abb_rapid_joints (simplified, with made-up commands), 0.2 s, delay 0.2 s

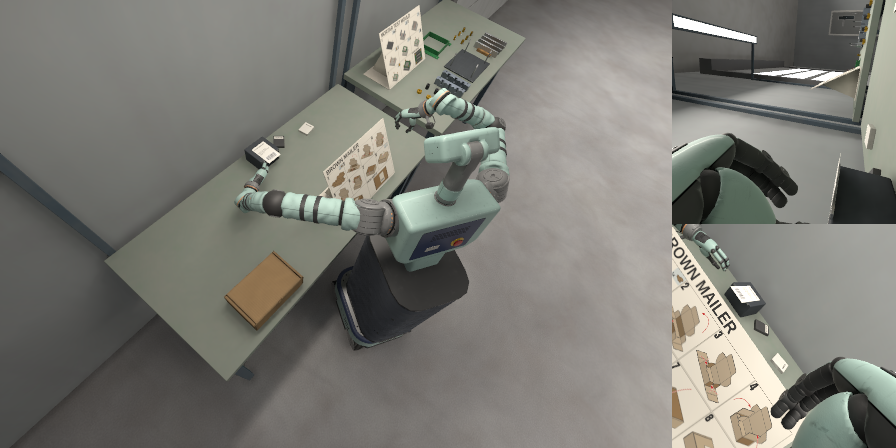R joints 78 54 -40 120 108 -102 67, 446 -77 1123, 1 -3 -100, 73 68 -1, 28, tips 12 19 104, 17 59 105, 4 60 105. L joints 58 74 -110 57 48 78 -21, 556 496 883, 84 -12 -53, -33 67 -66, 24, tips 12 -21 105, 17 -58 105, 3 -57 105. Torso joints 261. Base. Camera -360 586 2045, 43 -24 -87, -31 -94 11
T_ROB_R: MoveAbsJ [78.1,54.1,-40.2,119.7,108.1,-102.3,66.5], v10, fine, tool0;
T_ROB_R: g_MoveTo 27.7;
T_ROB_R: Set_thumb [12.5,19.3,104.2];
T_ROB_R: Set_index [17.4,59.5,105.5];
T_ROB_R: Set_middle [3.6,59.7,105.1];
T_ROB_L: MoveAbsJ [57.7,73.8,-109.8,57.1,48.1,78.5,-21.3], v10, fine, tool0;
T_ROB_L: g_MoveTo 23.8;
T_ROB_L: Set_thumb [12.3,-21.2,104.8];
T_ROB_L: Set_index [17.3,-57.9,105.3];
T_ROB_L: Set_middle [3.4,-57.3,104.8];
Set_torso [260.5];
Set_base [0.0,0.0,0.0];

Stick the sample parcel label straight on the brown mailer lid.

T_ROB_R: g_MoveTo 27.9;
T_ROB_R: Set_thumb [12.6,19.2,104.2];
T_ROB_R: Set_index [17.4,59.7,105.5];
T_ROB_R: Set_middle [3.6,60.2,105.0];
T_ROB_L: MoveAbsJ [54.2,70.3,-106.1,58.6,58.1,78.3,-15.9], v80, fine, tool0;
T_ROB_L: g_MoveTo 24.1;
T_ROB_L: Set_thumb [12.5,-21.2,104.8];
T_ROB_L: Set_index [17.3,-58.0,106.0];
